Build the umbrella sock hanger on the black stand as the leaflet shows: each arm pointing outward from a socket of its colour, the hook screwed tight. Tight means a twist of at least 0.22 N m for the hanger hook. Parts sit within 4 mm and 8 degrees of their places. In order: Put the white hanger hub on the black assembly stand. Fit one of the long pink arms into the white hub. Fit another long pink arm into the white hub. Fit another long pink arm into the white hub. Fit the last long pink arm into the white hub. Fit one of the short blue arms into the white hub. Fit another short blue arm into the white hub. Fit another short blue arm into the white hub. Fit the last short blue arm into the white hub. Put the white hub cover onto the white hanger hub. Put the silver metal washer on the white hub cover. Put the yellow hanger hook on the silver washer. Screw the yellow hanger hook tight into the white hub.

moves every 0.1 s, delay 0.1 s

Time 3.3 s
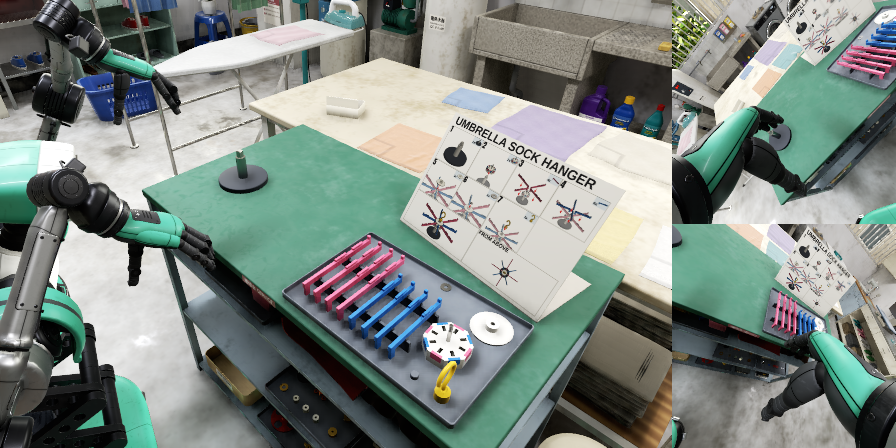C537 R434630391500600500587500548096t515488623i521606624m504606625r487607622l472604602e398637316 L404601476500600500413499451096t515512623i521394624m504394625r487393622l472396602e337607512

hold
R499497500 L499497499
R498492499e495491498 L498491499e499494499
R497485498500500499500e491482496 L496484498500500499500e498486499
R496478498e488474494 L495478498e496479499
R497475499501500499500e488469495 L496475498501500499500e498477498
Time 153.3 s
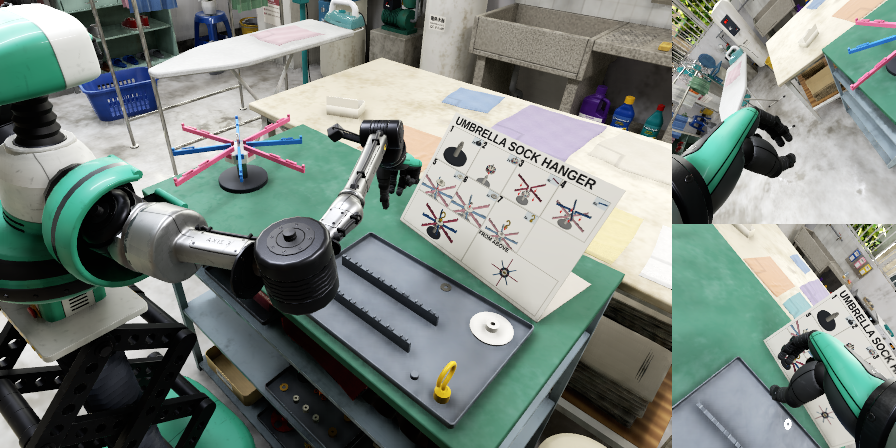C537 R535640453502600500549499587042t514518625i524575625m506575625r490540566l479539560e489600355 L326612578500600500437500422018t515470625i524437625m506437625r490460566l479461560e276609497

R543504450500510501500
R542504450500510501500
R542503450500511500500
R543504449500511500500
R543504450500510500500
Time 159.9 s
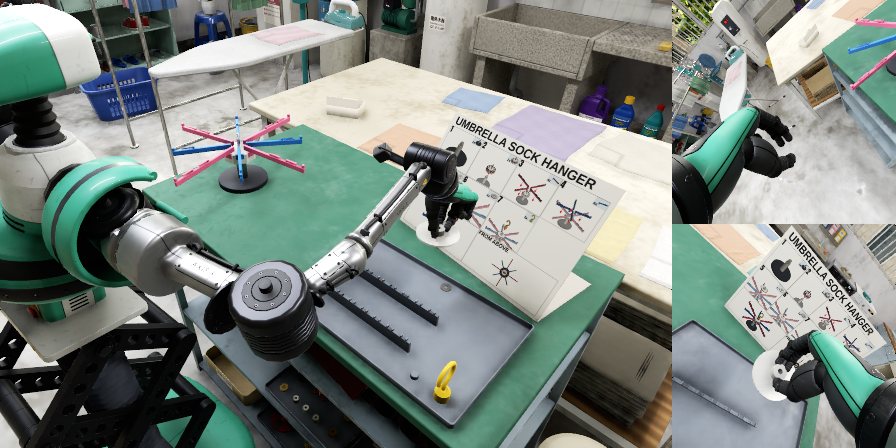C537 R547638433501600499561500579017t515530624i524563626m506561625r490543556l478542551e485605347 L326612578500600501437500422018t515470625i524437625m506437625r490460566l479461560e276609497

R451495548500490501500
R452495547500490501500e510490517 Le499500500
R452495548501489501500
R452494548501490500500t502518494i497488496m500493497
R452497547500490500500t502516495i498489497m500494498
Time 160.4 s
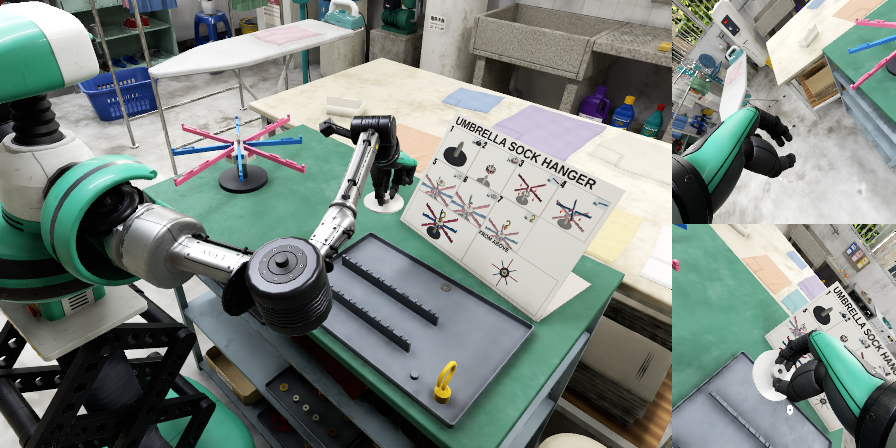C537 R522635457500600500546500589017t515530624i524563626m506561625r490543556l478542551e490601357 L326612578500600501437500422018t515470625i524437625m506437625r490460566l479461560e276609497

R453495547500490500500t502514496i498490497m500495498
R452495547500490501500
R452495547501490501500
R452495547501490500500
R452494547501490500500e501469544 Le499500500
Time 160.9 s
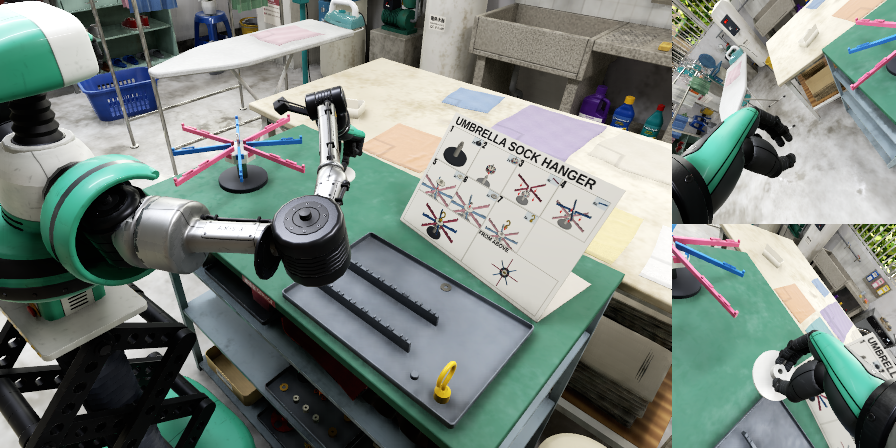C537 R497633481500600499530501595018t515530624i524563626m506561625r490543556l478542551e495597376 L326612578500600501437500422018t515470625i524437625m506437625r490460566l479461560e276609497

R452494547500490500500e498467545
R454493547500490500500t501515495i498489496e495474548
R452497547500490500500t502517494i498488496m500494497e494488551
R453494548501490500500t502519494i498487496m500493497e490489551
R452495547501490500500t503521493e486492552 Le499498499
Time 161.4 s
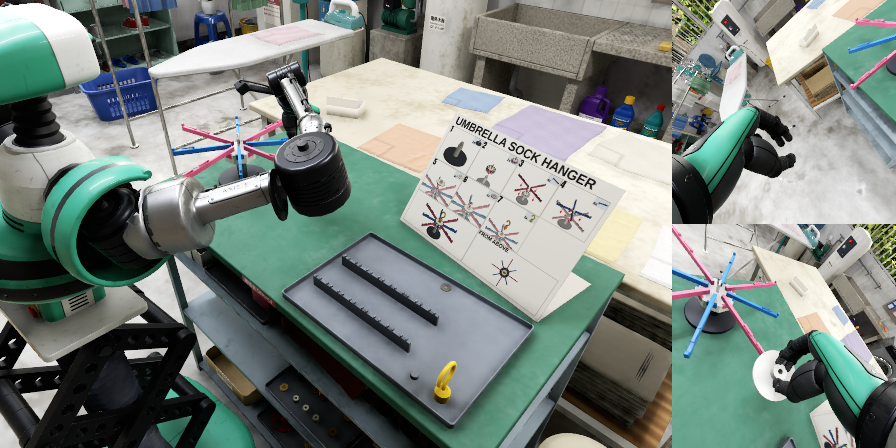C537 R472630505500600499512501599017t514530624i524563625m506561625r490543556l478542551e492585402 L326612578500600501437500422018t515470625i524437625m506437625r490460566l479461560e276610498

R452494547501490500500m500493497e482494553
R452493547501490500500e478495551
R453496547501490500500e474498551
R454496547501490501500e470501550
R456499545501491500500
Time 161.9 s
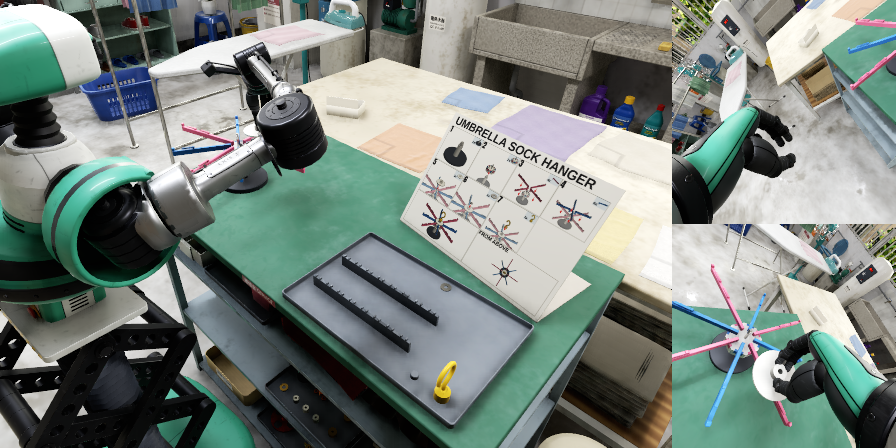C537 R448628529500600499494501600017t514530624i525563626m506561625r490543556l478542551e479583428 L326612578500600501437500422018t515470625i524437625m506437625r490460566l479461560e276609497

R463510536501493500500
R473519527501495500500
R487524515501497500500
R497522506
R502513501
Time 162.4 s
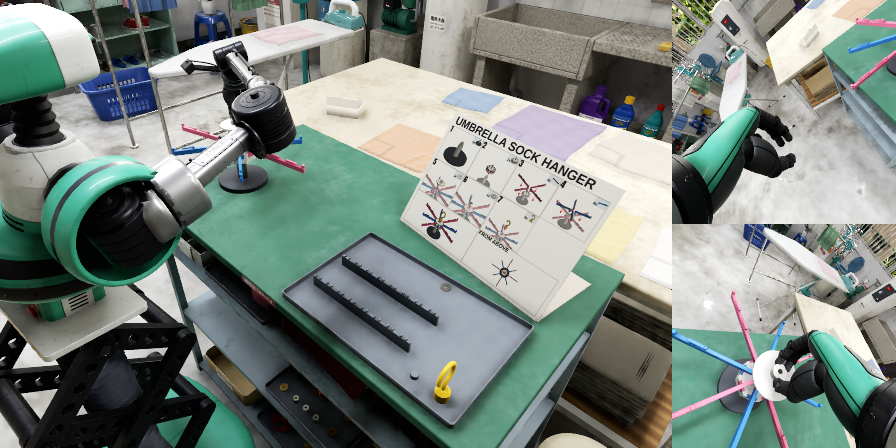C537 R433635543500600499484501599017t514530624i525563626m506561625r490543556l478542551e470589441 L326612578500600500437500422018t515470625i524437625m506437625r490460566l479461560e276609497

Rt502514496i497490496m500496498
hold
hold
Rm500496499
hold
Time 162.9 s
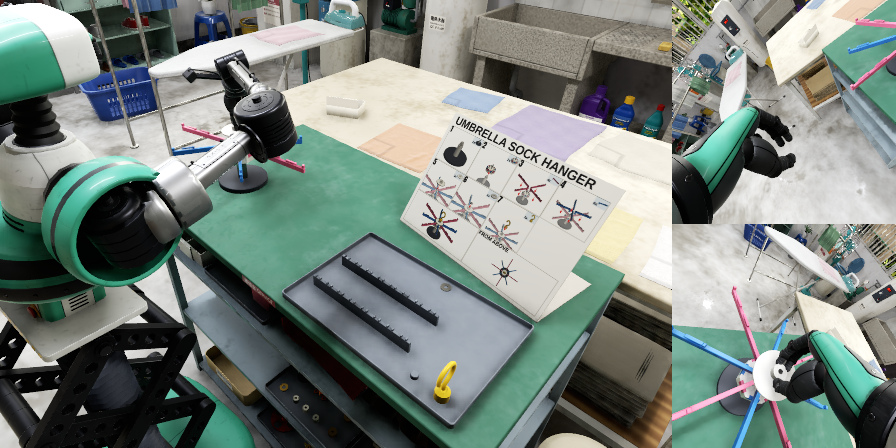C537 R433638543500600500484501599018t514530624i523563625m506561624r490543556l478542551e470590441 L326612578500600501437500422018t515470625i524437625m506437625r490460566l479461560e276609497

hold
hold
R499502499
R499504499
R499505499
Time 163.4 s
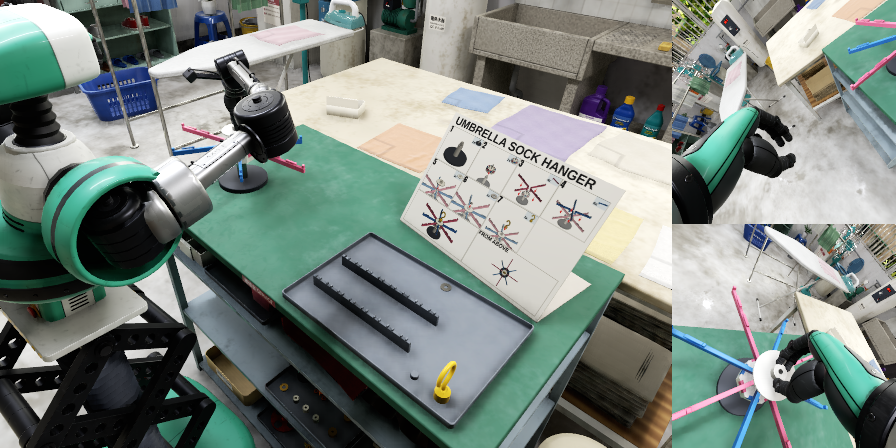C537 R433638543500600500484500599018t514530624i523563625m506561625r490543556l478542551e470590441 L326612578500600501437500422018t515470625i524437625m506437625r490460566l479461560e276609497

R500504499
R500504500e500499499
R500504500e499497500
R500503500e500499499
R500503499
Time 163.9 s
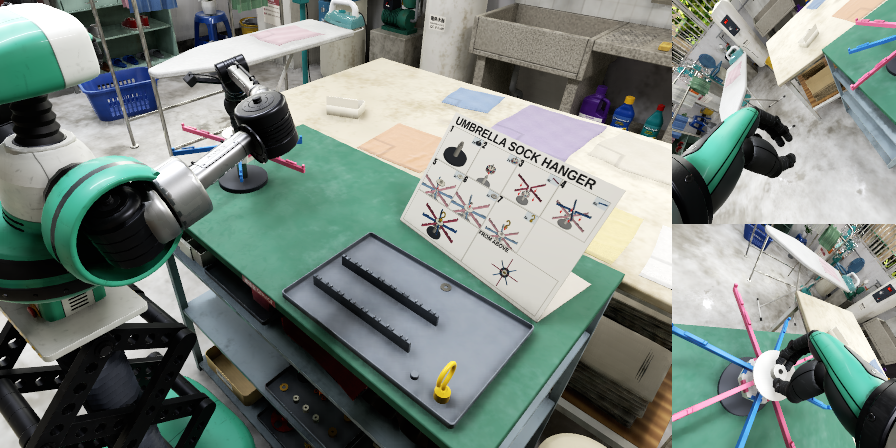C537 R433641543500600500484500599018t514530624i523563625m506561625r490543556l478542551e470590441 L326612578500600501437500422018t515470625i524437625m506437625r490460566l479461560e276609497

R500502500
hold
hold
hold
R500505499
R500511499
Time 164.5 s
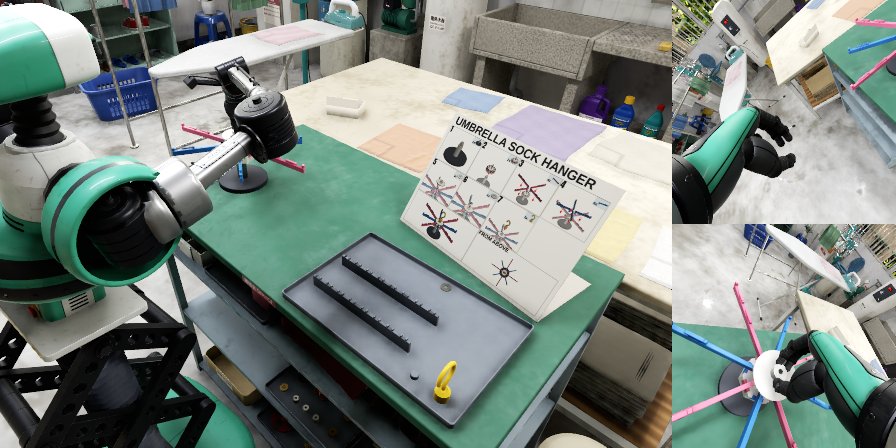C537 R433642543500600500484500599018t514530624i523563625m506561625r490543556l478542551e471591441 L326612578500600501437500422018t515470625i524437625m506437625r490460566l479461560e276609497

R500515500
R500513500
R500508500
hold
hold
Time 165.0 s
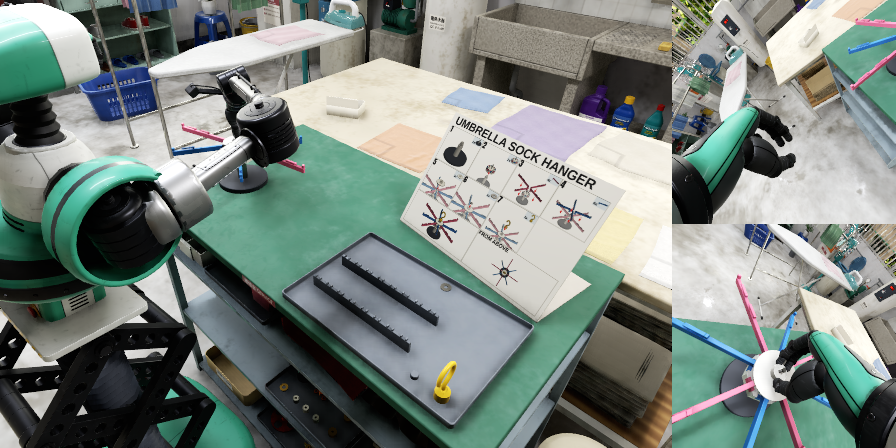C537 R433647543500600500484500599018t514530624i523563625m506561625r490543556l478542551e471593441 L326612578500600500437500422018t515470625i524437625m506437625r490460566l479461560e276609497

R500500499
hold
hold
Rt501507499i499495499m500497499
Rt500499500i500500501m500500501
Ri500501500m500501500
